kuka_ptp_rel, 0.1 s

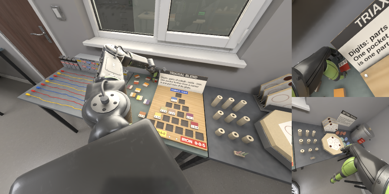R joints 129 40 -84 101 -87 97 -119, 447 -145 478, 0 0 -100, 100 0 0, 96, tips 15 -12 123, 21 106 124, 4 106 125, -13 107 122, -28 104 102. L joints 87 78 -120 68 -111 28 -128, 457 664 32, 1 1 -100, -77 -64 -2, 47, tips 15 -16 124, 24 -78 125, 6 -78 125, -10 -40 66, -21 -39 59. Torso joints 390. Base. Head 63 49. Camera 58 72 596, 30 58 -75, 89 -46 0

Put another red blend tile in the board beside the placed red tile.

L: PTP_REL {A1 -0.66, A2 -0.40, A3 -0.14, A4 -0.45, A5 -0.05, A6 -0.66, A7 0.48}
